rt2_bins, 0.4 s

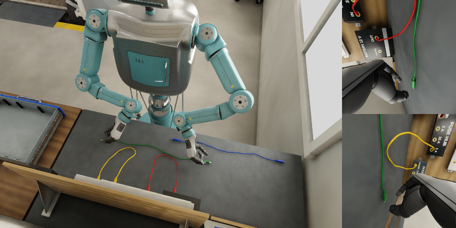R 417 -159 899, 15 -79 -60, 98 19 -1, 17, tips 15 24 124, 16 69 125, 6 44 74. L 410 346 898, 2 80 -60, -100 3 2, 17, tips 15 -25 125, 15 -69 125, 6 -44 74. Base. Camera 840 281 1947, -51 -12 -85, -24 97 0

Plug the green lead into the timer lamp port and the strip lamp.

0 129 126 103 128 128 125 209 128 128 128 128 128 128 128 128 128 128 128 104 128 128 134 212 128 128 128 128 128 128 128 128 128 128 128 128
